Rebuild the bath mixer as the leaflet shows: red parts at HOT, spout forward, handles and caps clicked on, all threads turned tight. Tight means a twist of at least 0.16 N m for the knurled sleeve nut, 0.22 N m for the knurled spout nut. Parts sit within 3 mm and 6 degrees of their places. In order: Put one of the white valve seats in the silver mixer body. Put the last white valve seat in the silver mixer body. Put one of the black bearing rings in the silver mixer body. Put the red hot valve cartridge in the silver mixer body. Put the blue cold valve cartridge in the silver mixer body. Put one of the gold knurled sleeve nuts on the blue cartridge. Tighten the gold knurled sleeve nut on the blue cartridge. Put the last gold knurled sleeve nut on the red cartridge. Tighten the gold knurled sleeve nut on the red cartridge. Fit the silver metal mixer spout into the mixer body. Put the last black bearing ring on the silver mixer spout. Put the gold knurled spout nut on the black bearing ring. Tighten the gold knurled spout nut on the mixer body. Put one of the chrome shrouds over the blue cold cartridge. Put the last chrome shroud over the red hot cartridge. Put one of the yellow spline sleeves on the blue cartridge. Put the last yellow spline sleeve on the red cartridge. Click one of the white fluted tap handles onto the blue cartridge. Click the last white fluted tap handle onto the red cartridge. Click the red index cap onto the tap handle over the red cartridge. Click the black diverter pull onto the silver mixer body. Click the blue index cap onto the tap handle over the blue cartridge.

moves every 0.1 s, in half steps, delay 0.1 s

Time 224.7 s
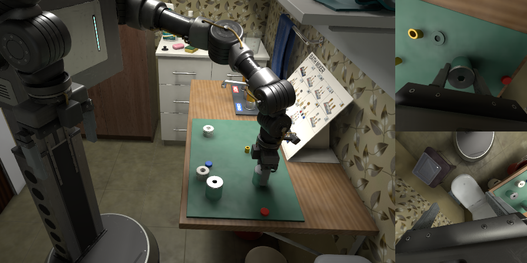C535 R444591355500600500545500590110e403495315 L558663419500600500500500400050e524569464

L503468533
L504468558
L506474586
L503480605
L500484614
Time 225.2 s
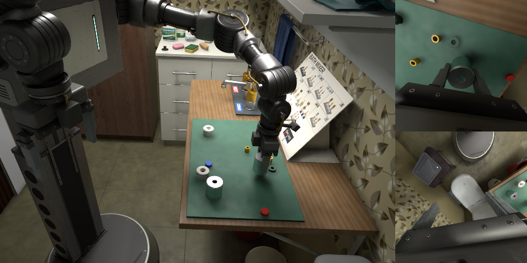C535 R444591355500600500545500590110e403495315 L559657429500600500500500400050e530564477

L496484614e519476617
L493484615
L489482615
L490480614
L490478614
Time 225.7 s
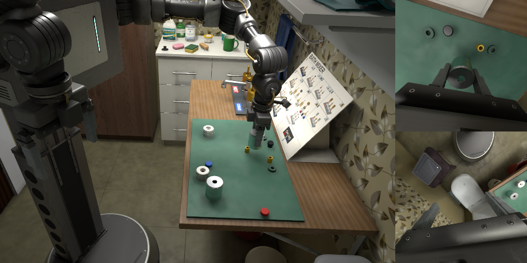C535 R444591355500600500545500590110e403496315 L558653458500600500500500400050e534559508

L490474614
L488472613
L489468611502502501500
L490466609e466468593
L490464609e462458588
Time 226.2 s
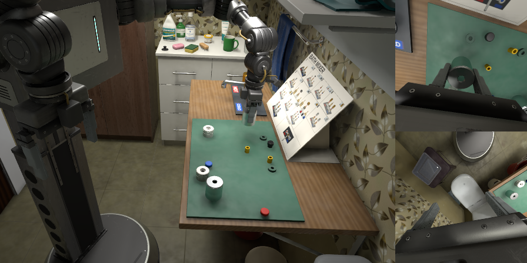C535 R444591355500600500545500590110e403496315 L555646486500600500500500400050e528554534

L492460608
L495458607
L499456607500500500500
L507456605e453482566
L514456601e458476553
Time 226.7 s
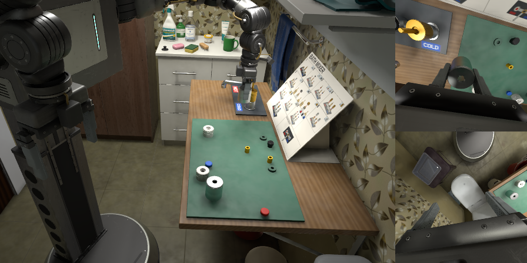C535 R444591355500600500545500590110e404495315 L554636512500600500499500400050e517548556

L522460590e468478537
L530468578
L539478560
L544488549
L545496534
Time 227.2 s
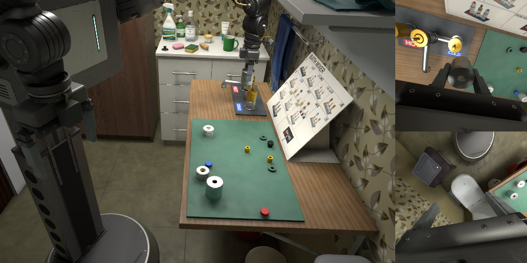C535 R444591355500600500545500590110e403495315 L560628533500600500499500400050e510544564

L540500523
L526502511
L514502503
hold
hold
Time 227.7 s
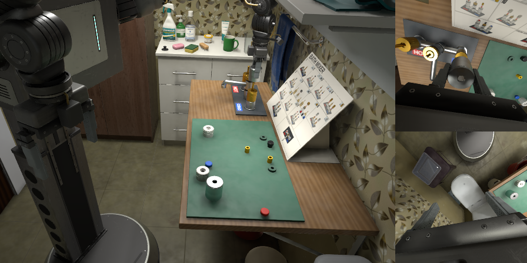C535 R444591355500600500545500590110e403495315 L568628539500600500499500400050e514543560

hold
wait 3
L500498500500502500500
hold
hold
hold
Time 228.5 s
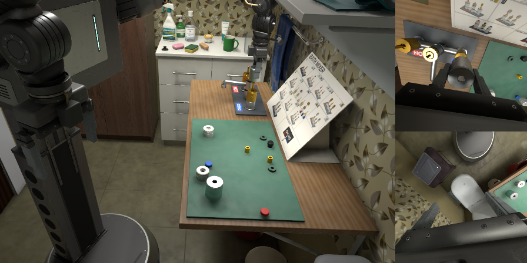C535 R444591355500600500545500590110e403495315 L568628539500600500498500400050e514543560

L500510500
L497524501
L497536501
L500544500
L500546500
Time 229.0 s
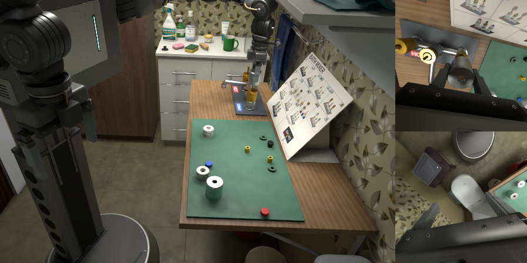C535 R444591355500600500545500590110e403495315 L568633539500600500498500400050e514545560

L500542500
L500532500
L500522500
hold
hold
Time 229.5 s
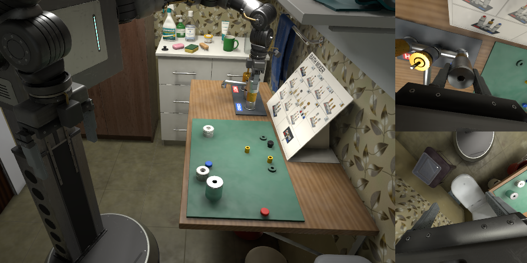C535 R444591355500600500545500590110e403495315 L568641539500600500498500400050e515549559

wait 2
L500500500
L500506500
L500514500
L500524500
L500534500
